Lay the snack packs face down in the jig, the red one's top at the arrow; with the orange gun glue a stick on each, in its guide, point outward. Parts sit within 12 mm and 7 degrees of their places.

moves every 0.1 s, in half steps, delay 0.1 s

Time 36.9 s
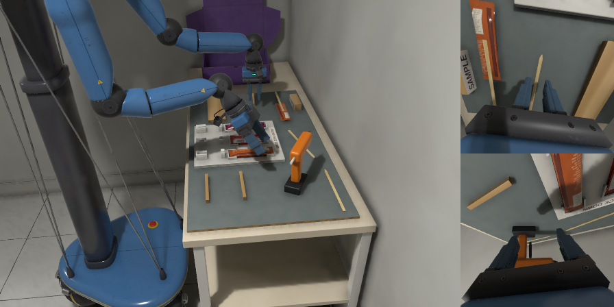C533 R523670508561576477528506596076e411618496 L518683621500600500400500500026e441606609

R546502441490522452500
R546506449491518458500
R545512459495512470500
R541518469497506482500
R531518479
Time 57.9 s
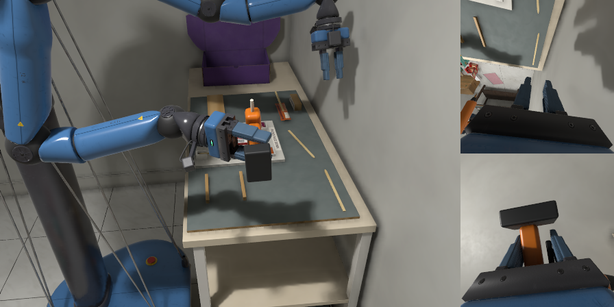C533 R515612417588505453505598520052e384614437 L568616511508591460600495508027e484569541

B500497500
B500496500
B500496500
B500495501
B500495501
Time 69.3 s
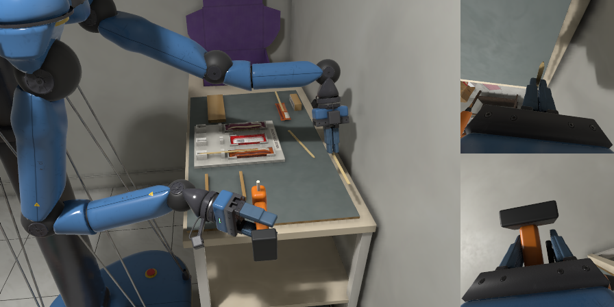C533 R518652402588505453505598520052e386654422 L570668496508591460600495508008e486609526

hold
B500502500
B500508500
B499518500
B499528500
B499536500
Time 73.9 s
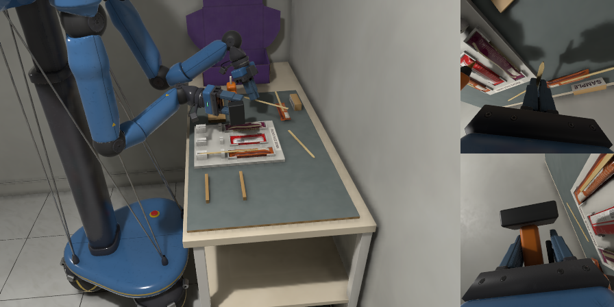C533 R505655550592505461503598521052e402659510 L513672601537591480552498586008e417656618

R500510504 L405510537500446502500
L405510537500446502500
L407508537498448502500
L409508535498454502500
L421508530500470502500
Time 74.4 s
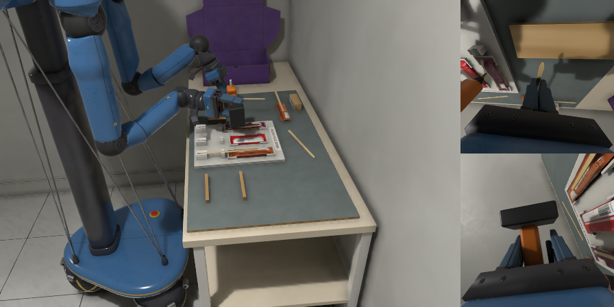C533 R505657551592505462503598521052e402659510 L486674611541591498504500600008e390659620

L437506522500484502500
L460504515
L476502509
L488502504
hold
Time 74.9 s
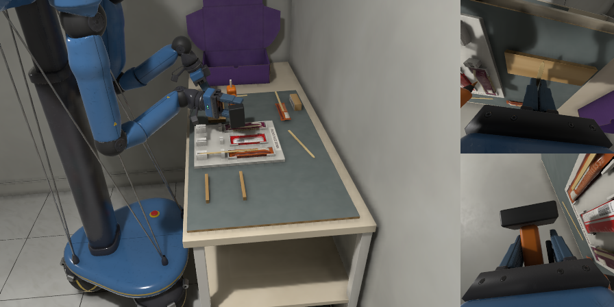C533 R505657551592505462503598521052e402659510 L473675616540592503493500600008e378657621

hold
hold
R500502500500500500492
R500504502
R498504502
R500502502
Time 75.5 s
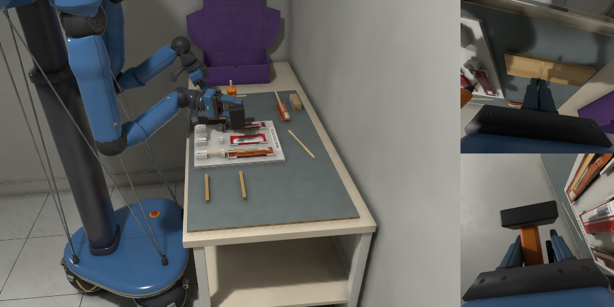C533 R505658551592505462503598521052e402659510 L473675616540592503493500600008e378657621

R510502500
R518500501
R522498503
R522498503500500500492
R522498503
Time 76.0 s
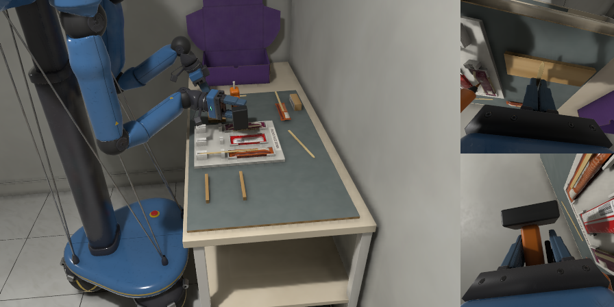C533 R509659552592505462503598521045e404659513 L473675616540592503493500600008e378657621

R522498501
R522498503
R520498503500500500492
R520498503
R520498503
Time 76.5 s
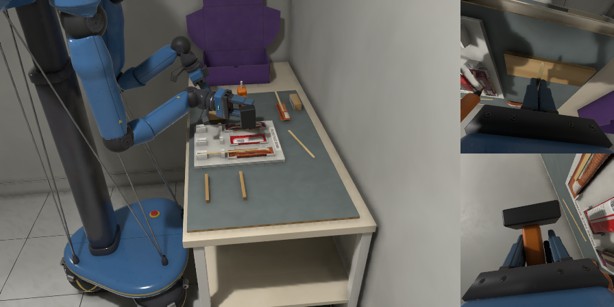C533 R515659552592505462503598521044e407659516 L473675616540592503493500600008e378657621

R512498502
R504498500500500500492
hold
hold
R500498500500500500509
R502498500
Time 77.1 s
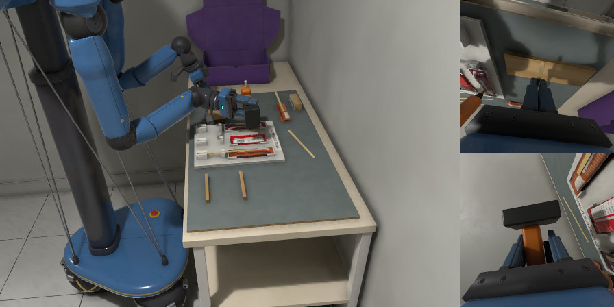C533 R517658552592506462503598521044e408658517 L473675616540592503493500600008e378657621

R504496500
R502494500
R500494500500500500509
hold
R500496500500500500509
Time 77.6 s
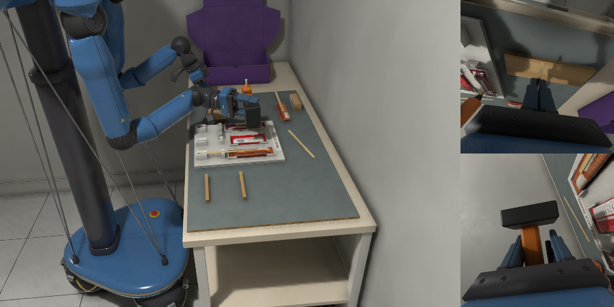C533 R518658552592506462503598521050e408658517 L473675616540592503493500600008e378657621

hold
R500496500500500500509
R498496500
R498496500500500500509
hold
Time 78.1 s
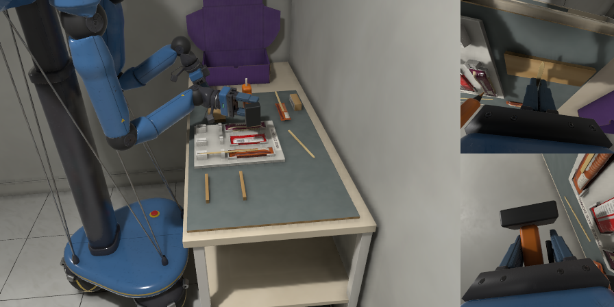C533 R518657552592506462503598521052e408658517 L473675616540592503493500600008e378657621

hold
R500490500 L500500490
R498478498 L501500476
R494466486500496498500 L503498454
R489460474500488498500 L504498436
R487468460500478500500 L505498418
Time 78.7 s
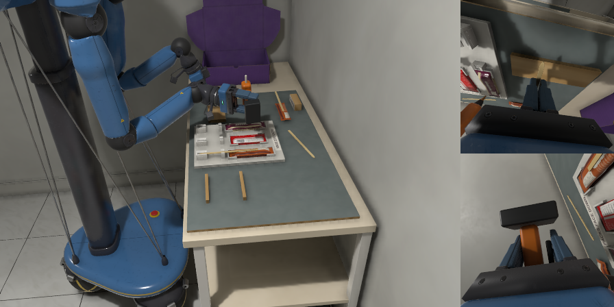C533 R517652550593505464503598521052e405659514 L474675609540592503493500600008e381658623

R486480452500472500500 L505498406
R486490452500470500500 L505500402
R487494456500474500500 L507502404
R487498460498482498500 L507512412
R489500466498488498500 L504524424
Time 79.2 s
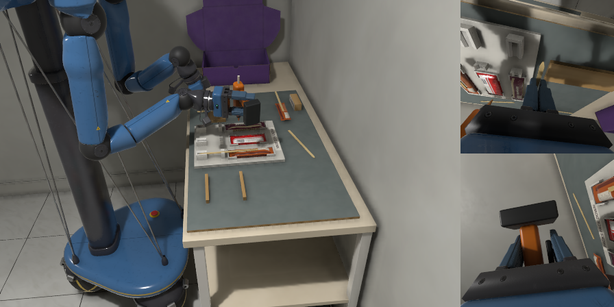C533 R514648538599506488497598521052e387657502 L475676583540592503493500600008e394659620

R493500474500494500500 L501530454
R495498482 L501530482
R496498492 L500524498
L500516502
L500512500
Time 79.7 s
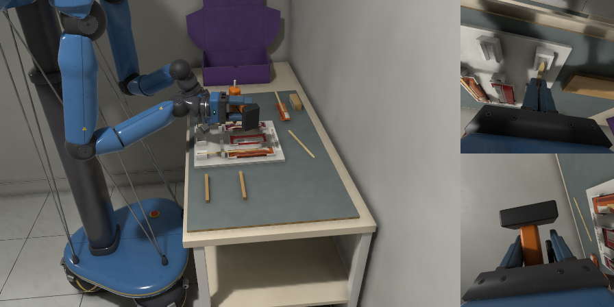C533 R512648533600505492496598521052e383656501 L476683575540592503493500600008e394659620

L500512500
L500508500
L498504500
L498502500
hold
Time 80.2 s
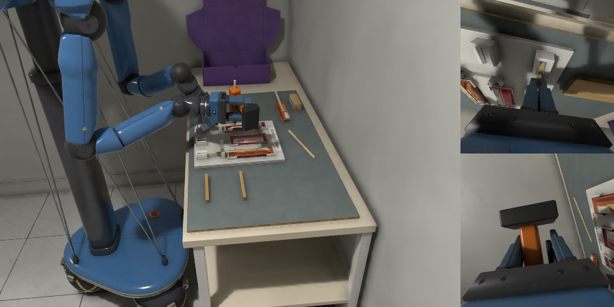C533 R512648533600506492496598521052e383656501 L476685574540591502493500600008e394659620

hold
L500502500500500500519
hold
hold
hold
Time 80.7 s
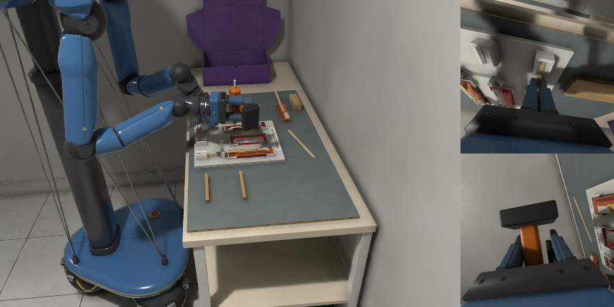C533 R512648533600506492496598521052e383656501 L476685574540591502493500600011e394659620

hold
hold
R500498494500502500500 L498494502
R501498484500506500500 L498484502
R503498466500512500500 L502464500500498500500
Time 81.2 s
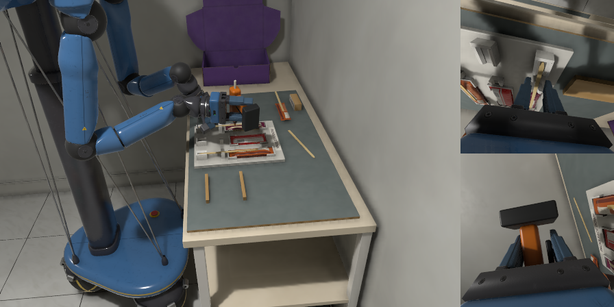C533 R512648531599506490497598521052e383656502 L476684575540592502493500600027e394659620

R506498444500518500500 L510442498498492502500
R506500434500520500500 L526434497492480504500
R506500434500518500500 L546440497484466507500
R504498448500512500500 L562456496478456509500
R503498468 L570476496478452509500
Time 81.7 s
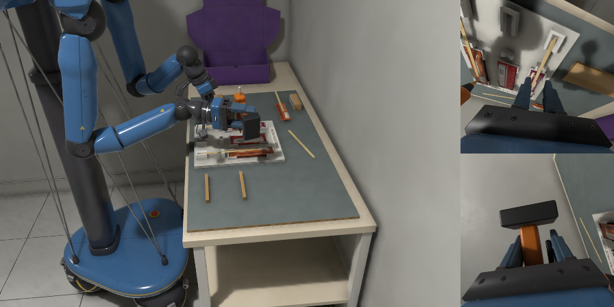C533 R514648515597506475500598521052e382656505 L485669574535594501469511595027e408657610

R500498486 L574492496480452509500
R500498496 L574500496480452511500
L572504496480452511500
L574504496480450509500
L574504496482450509500
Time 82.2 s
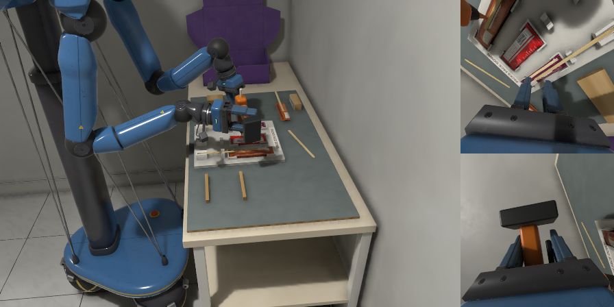C533 R514648513597506475500598521052e382656505 L506669573525597497428521567027e428651604

L572504496482452509500
L570504496482452509500
L570502496482452511500
L570502494484450511500
L570502494484450511500
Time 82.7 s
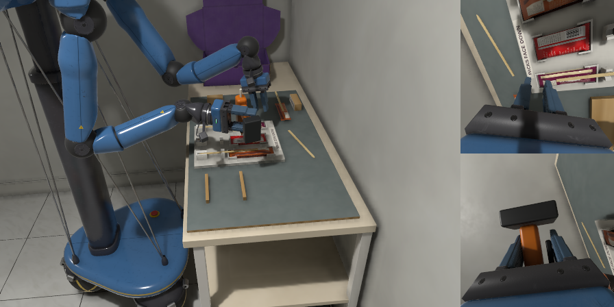C533 R514648514597506475500598521052e382656505 L526671571517598491404519523027e445641602

L570504496484450511500
L568506496484450511500
L566512496486454510500
L562520494488460510500
L550528496492470508500
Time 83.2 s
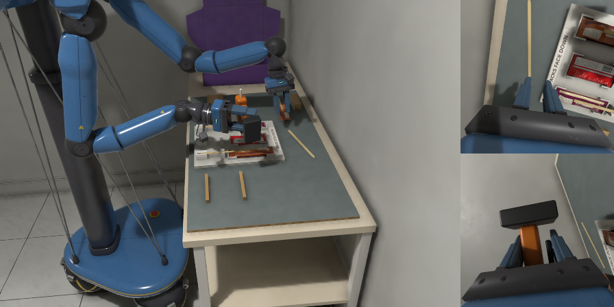C533 R514648514597506475500598521052e382656505 L545674570511598483403507477027e462627601

L536536497494482504500
L520536499498492500500
L506528500
L500516498
hold
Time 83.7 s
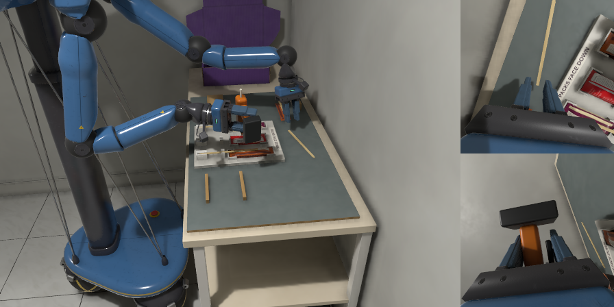C533 R514648514597506475500598521052e382656505 L550682570511598482405505468027e466621601

L498500500
hold
hold
hold
L498512502
L498526502
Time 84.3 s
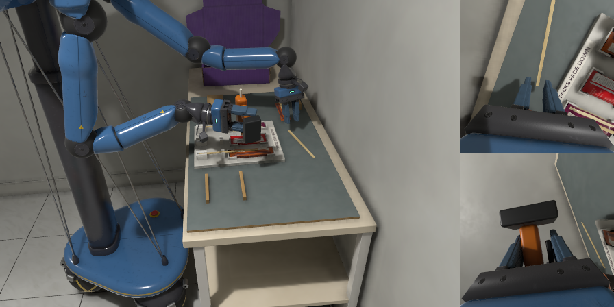C533 R514648513597506475500598521052e382656505 L550682570511598482405505468027e466621601

L496534504
L496536504500498500500
L498534502
L500524500
L500516500
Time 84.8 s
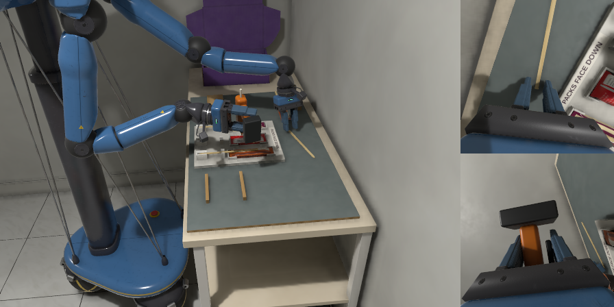C533 R514648514597506475500598521052e382656505 L549692570511598482405505468027e467620601

L500510500
hold
hold
hold
L500504500500500500480
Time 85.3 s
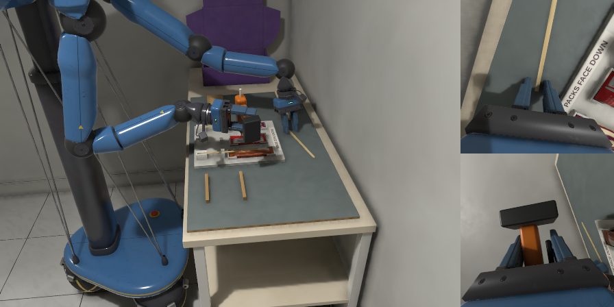C533 R514648514597506475500598521052e382656505 L549693570511598482405505468027e467620601

hold
hold
hold
hold
hold
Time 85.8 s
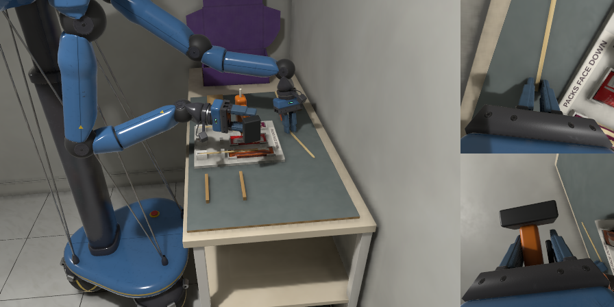C533 R514648513597506475500598521052e382656505 L549693570511598482405504468008e467619600

hold
hold
hold
R500494500 L498500502
R500484500e500484500 L498488502e496492502
R500468500e498466500 L500470500e498470502
